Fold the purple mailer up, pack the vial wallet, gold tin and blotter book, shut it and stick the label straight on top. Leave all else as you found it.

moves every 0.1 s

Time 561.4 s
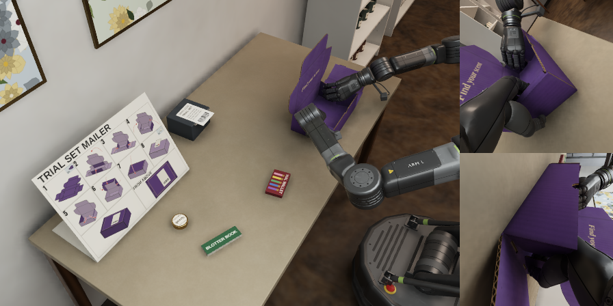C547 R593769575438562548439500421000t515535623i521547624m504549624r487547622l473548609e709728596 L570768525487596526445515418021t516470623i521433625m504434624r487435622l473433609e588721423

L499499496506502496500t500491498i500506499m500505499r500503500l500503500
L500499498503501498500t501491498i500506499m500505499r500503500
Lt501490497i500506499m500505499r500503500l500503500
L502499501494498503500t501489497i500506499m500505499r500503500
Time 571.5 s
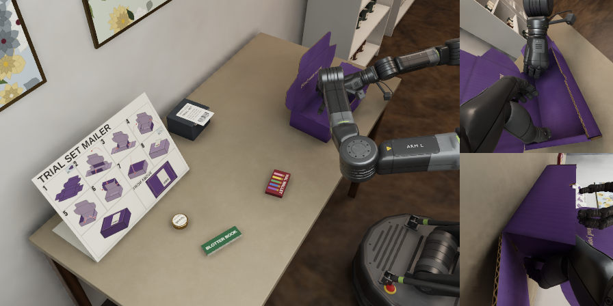C547 R596767578442562553433500426001t515532624i521547624m504549624r488549622l473549609e713730596 L581748539485598510460503409068t515494625i521412626m504411626r487411622l472410609e583708436

R502487497499500500500t500499499i501505500m500504500r500503500l500503500 L503543505499499498500
R502474497496500496500t500493500i501519501m500512501r500512500l499510500 L500540499e505517501
R504461499492500491500t500487500i500519500m500514501r500517501l499519501 L500534498e504514500
R508453504488498487500t500483501i500525501m500517501r500519500l499521501 L500525499e504511500
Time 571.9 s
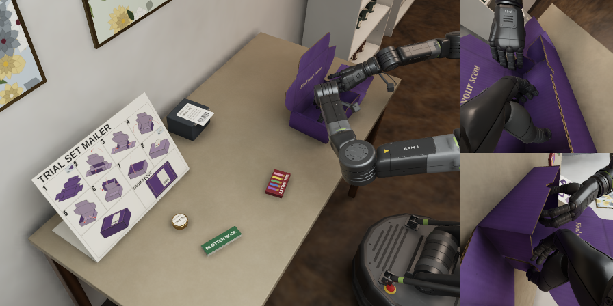C547 R597757577446568549433500426021t515525624i522562625m504560624r487560622l472559609e711723599 L582766540487599508461502408070t515495625i521411626m504411626r487410622l473412609e585715438

R513451510485496485500t500489501i500514500m500514501 L501519499
R520457521482493485500t500496501i500508500m500511501r500509499l501511500e506472510 L501512499
R527469530481490486500t500502500r500507500e509488505 L501510499
R529476536481489487500e507493503 L500511499
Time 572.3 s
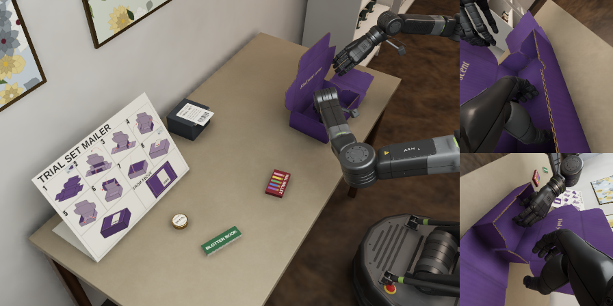C547 R606741585460588525440496420045t515515625i521576626m504575625r487575621l472577610e713710604 L582770541486599508461502408071t514497624i521411626m504411626r487410622l473412610e586717439

R527479537481489488500r500502500e500492502 L499511498
R520485527486491491500 Li500498500
R508493512 Lt502496500
R501499503498499498500
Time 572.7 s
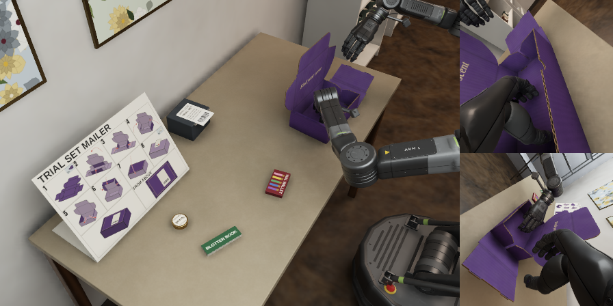C547 R615734595469595504449487415044t515517624i521576626m504576625r487577622l473578610e713707604 L582770541486599509461502408072t514498624i521412626m504411626r487410622l473412610e586717439

Lt502495500
Li500498500
hold
Lt503495501
R498500499 Lt503494501i499498499
R497500499
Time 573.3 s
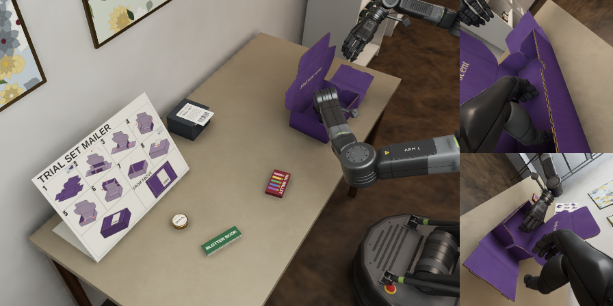C547 R615735595470595503449486415044t515517624i521576626m504576625r487577622l473578610e712708604 L582770541486599509460502408072t514497624i521411625m504411626r487410622l473412610e586717439

R498500500
Lt503493501i500498500
hold
Li500499501
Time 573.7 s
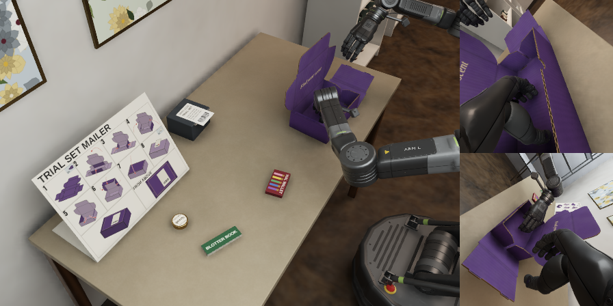C547 R615735595470595503449486415044t515517624i521576626m504576625r487577622l473578610e712708604 L582770541485599508461501408072t515497624i521410625m504411626r487410622l473412610e586717440

R502501503 Lt503493501
R513506516497500501500
R525512530493501502500 L500511498t503492501
R532516540490501503500 Li500501500
